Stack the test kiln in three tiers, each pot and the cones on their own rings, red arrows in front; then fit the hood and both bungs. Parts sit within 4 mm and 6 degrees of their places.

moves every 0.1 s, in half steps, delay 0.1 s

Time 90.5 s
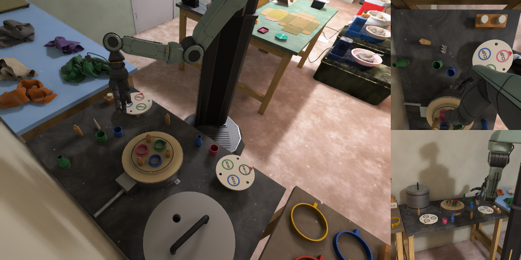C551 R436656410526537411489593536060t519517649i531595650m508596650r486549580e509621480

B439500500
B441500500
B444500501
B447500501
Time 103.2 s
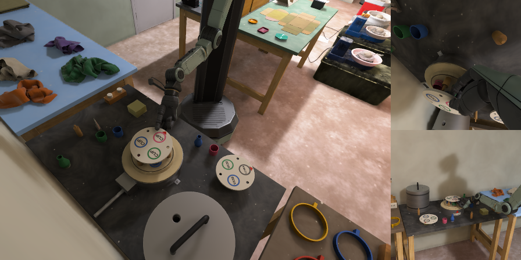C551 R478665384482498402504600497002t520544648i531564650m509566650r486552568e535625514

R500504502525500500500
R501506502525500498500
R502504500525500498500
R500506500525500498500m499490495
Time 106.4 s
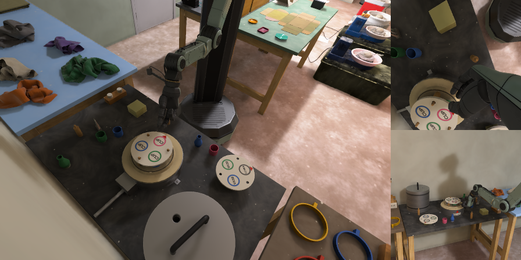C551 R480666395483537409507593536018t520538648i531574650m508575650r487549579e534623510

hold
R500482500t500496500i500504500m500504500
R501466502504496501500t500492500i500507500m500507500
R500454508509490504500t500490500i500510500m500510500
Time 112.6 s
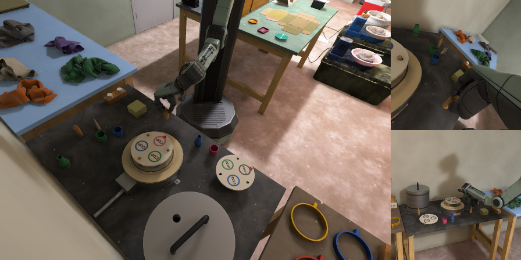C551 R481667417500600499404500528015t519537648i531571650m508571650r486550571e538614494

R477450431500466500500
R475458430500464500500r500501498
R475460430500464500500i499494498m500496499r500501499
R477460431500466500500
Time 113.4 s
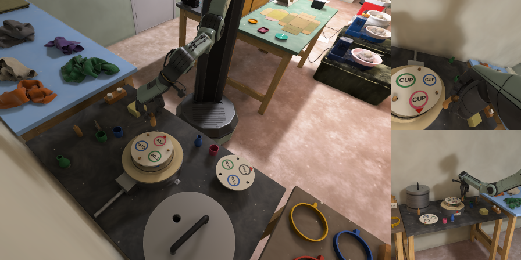C551 R471647387500600501403500476015t519537649i531570650m508571650r486551568e529594477

R487486460498480500500
R493502476496488499500
R496516489498494500500
hold
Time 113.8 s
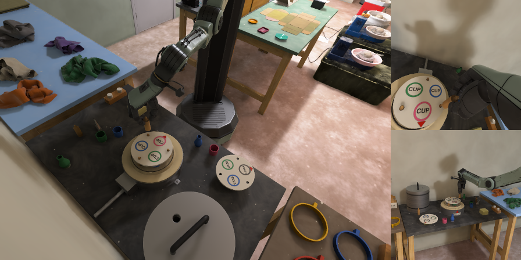C551 R468646379501600501407501463015t519537649i531570650m508571650r486551568e526587474

R500504500
hold
R502500500498500500500
hold
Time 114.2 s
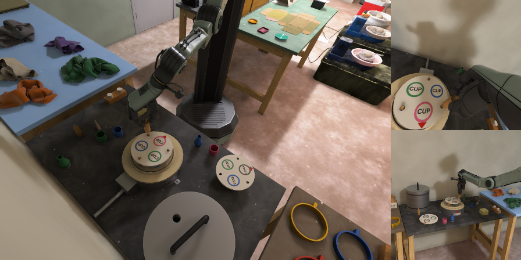C551 R468647379500600500407501463015t519537649i531570650m508571650r486551568e526588474

hold
R500500500
hold
R500502500
R498510500
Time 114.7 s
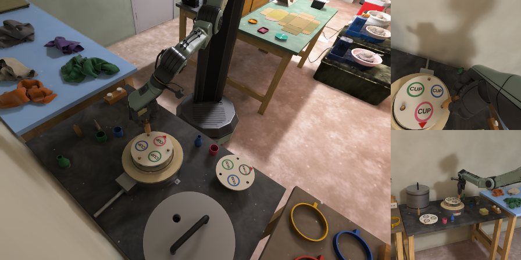C551 R468647379501600500407501463015t519537649i531570650m508571650r486551568e526588474

R496520499
R496526499
R499524498
R500518500
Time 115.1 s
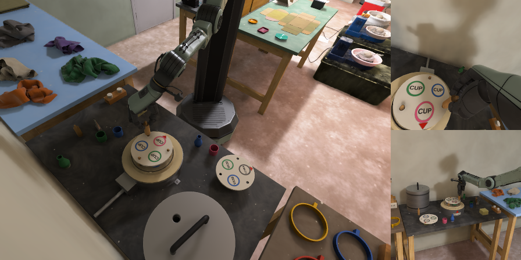C551 R468652378501600500407501463015t519537649i531570650m508571650r486551568e526586473

R502510500t501508498i499495498m500497498
R500506500t500503499i500498499m500499499
R500502500t500499500i500501500m500501500
R500500500
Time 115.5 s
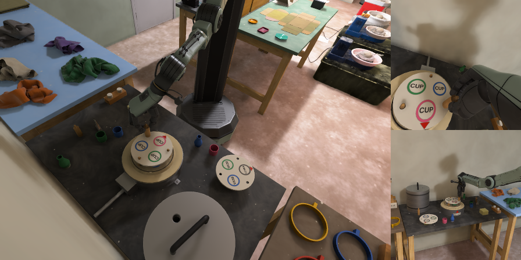C551 R468654378501600500407501463016t519536649i531571650m508571650r486551568e526586473

Rt500499500i500501500m500501500
Ri500501500m500501500
Rt500497500i500503500m500503500
Rt500494500i500508500m500508500r500499503
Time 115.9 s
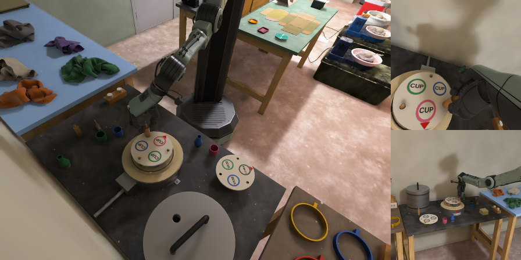C551 R468654378501600500407501463019t518535649i531573650m508573650r486551568e526586473

Rt501493500i500510500m500509500r500498507
Rt501497500i500507500r500497508
Rt501500500r500499507
R500498500t500502500r500499505
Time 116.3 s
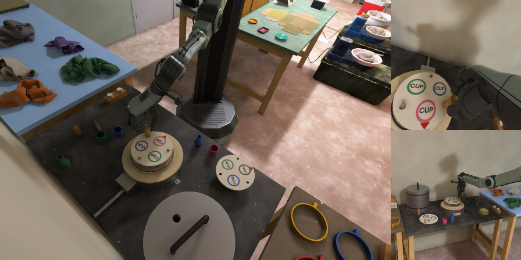C551 R468654378501600500407501463035t519528649i531582650m508582650r487549575e526586473

R500484500r500500503
R500468500
R499454504r500500501
R496446507502498500500
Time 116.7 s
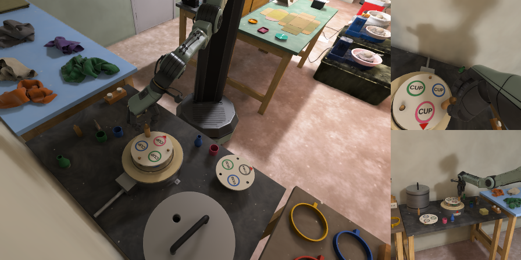C551 R468649378501600500407500463033t519530649i531583650m508582650r487548579e526587474

R489458514502494500500
R480478522500492500500
R471502534500488500500
R463526543500484500500
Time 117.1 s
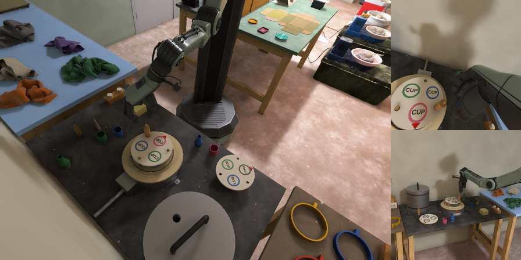C551 R464642382500600500409500458033t519530649i531583650m508582650r487548580e524593479

R461550544500484500500
R463568543500486500500
R475572529500490500500
R488568516500494500500
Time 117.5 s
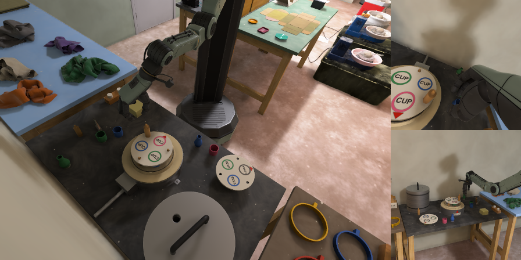C551 R456654392500600500415500448033t519530649i531583650m508582650r487548580e521601487

R494552507
R500534502
R500514500
hold
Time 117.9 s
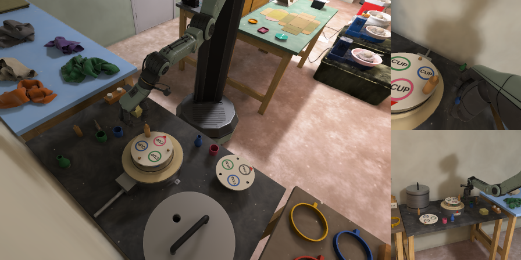C551 R455664393500600500416500446033t519530649i531583650m508582650r487548580e520601488

hold
B501500499
B506500495
B515500487
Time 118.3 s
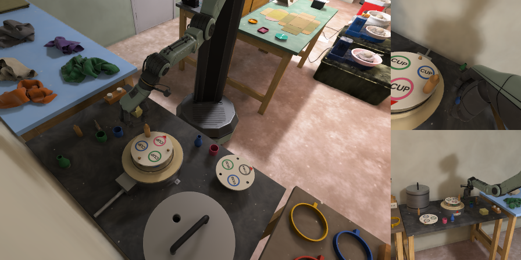C551 R455664393500600500416500447033t519530649i531583650m508582650r487548580e520601487

B525500479
R499504496 B535499471
R498504498 B544499464
B550498459
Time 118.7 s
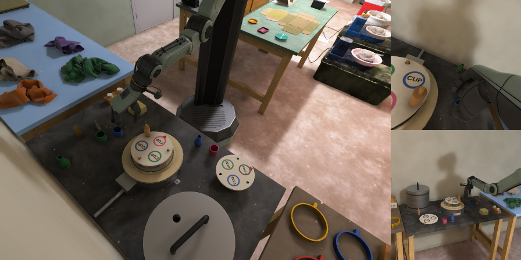C551 R442664389500600500412500453033t519530649i531583650m508582650r487548580e513602476

B554498456
B556498454
R498500500 B556498454
B554497455
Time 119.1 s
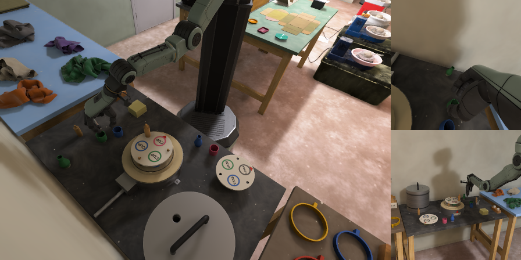C551 R417664382500600500406500466033t519530649i531583650m508582650r487548580e499601458

B550498459
B544498466
R502498500 B536499471
B527499479
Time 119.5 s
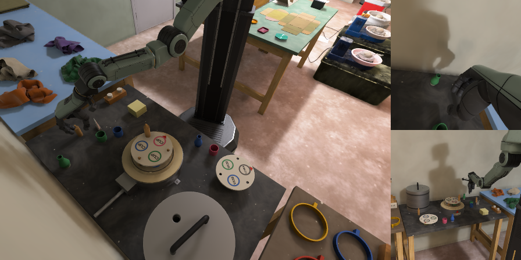C551 R393664379500600500403500478033t519530649i531583650m508582650r487548580e485601446

B517499487
R504496501
hold
hold
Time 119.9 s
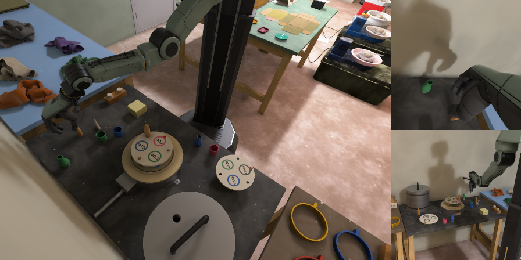C551 R387664378500600500402500481033t519530649i531583650m508582650r487548580e483601443

hold
hold
hold
hold
